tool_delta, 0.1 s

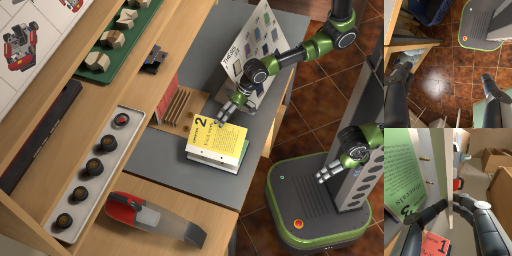R 4 1335 890, -64 31 -70, -6 -93 -36, 1, tips 0 -8 143, 12 10 146, -12 11 146. L 412 1366 668, -27 96 -6, 94 28 22, 126, tips 0 75 145, 12 -74 147, -12 -74 147. Base. Camera 1485, -6 84 55, 100 8 0

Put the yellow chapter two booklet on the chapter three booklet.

R502492502499499502499t500525485i500477487m500476487 L500500500 B500500500
